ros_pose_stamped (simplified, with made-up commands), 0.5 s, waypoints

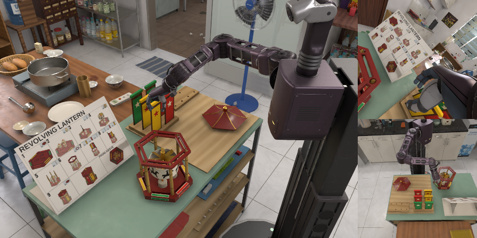R 534 -226 249, 1 1 -100, 97 -22 0, 37, tips 13 15 105, 20 66 106, 5 63 105, -8 34 56, -18 33 50. Base. Camera 405 853 1049, 3 -78 -62, -100 -3 0
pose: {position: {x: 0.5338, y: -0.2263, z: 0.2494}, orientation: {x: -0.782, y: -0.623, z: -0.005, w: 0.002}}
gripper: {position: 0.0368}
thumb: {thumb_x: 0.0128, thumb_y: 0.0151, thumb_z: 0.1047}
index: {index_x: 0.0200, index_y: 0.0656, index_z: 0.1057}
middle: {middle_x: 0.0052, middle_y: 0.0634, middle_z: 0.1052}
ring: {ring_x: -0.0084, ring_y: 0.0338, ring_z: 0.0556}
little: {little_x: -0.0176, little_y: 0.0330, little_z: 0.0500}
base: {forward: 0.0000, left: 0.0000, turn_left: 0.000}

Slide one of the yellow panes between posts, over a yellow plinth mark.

pose: {position: {x: 0.5504, y: -0.3204, z: 0.2398}, orientation: {x: -0.875, y: -0.483, z: -0.002, w: -0.001}}
gripper: {position: 0.0263}
thumb: {thumb_x: 0.0129, thumb_y: 0.0182, thumb_z: 0.1047}
index: {index_x: 0.0200, index_y: 0.0587, index_z: 0.1056}
middle: {middle_x: 0.0052, middle_y: 0.0593, middle_z: 0.1052}
ring: {ring_x: -0.0084, ring_y: 0.0338, ring_z: 0.0546}
little: {little_x: -0.0176, little_y: 0.0320, little_z: 0.0500}
base: {forward: -0.0001, left: 0.0000, turn_left: 0.000}
